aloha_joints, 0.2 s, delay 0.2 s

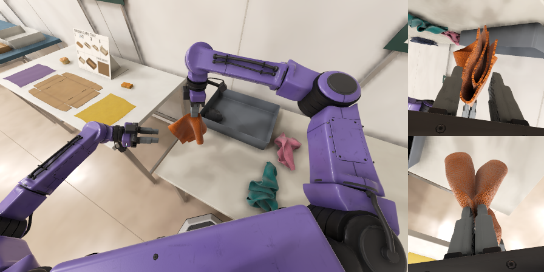R joints 107 28 84 88 -39 -104 3, 523 -55 1090, 0 13 -99, -100 1 0, 7. L joints 49 57 121 96 -25 -69 -61, 510 124 997, 0 -93 -36, 100 0 0, 37. Torso joints 784. Base. Head -11 54. Camera 122 -14 1490, 57 -12 -81, -20 -98 0
[0.859, 0.998, 2.120, 1.669, -0.441, -1.204, -1.059, 0.39, 1.867, 0.489, 1.463, 1.539, -0.681, -1.807, 0.045, 0.08, 0.784, 0.000, 0.000, 0.000, -0.201, 0.949]

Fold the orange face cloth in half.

[0.712, 0.936, 2.172, 1.555, -0.253, -1.245, -1.284, 0.39, 1.867, 0.490, 1.463, 1.540, -0.681, -1.807, 0.044, 0.07, 0.784, 0.000, 0.000, -0.001, -0.199, 0.949]
